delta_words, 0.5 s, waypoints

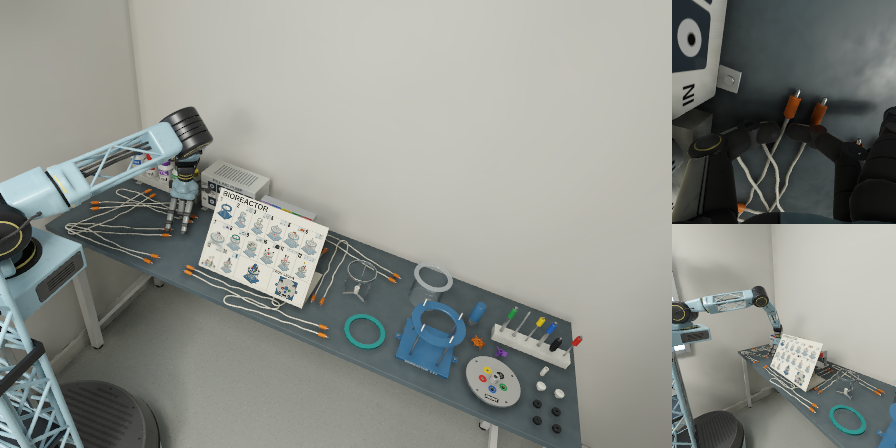R -416 1211 1437, 0 100 -6, -5 -6 -100, 7, tips 0 -17 157, 30 125 157, 0 14 160, -30 125 157. Base. Camera 2015, 11 62 78, 98 -17 0

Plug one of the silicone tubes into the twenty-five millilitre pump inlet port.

R down 1 tipaway 0 close 7t500505498i500489509m500493496r500489509
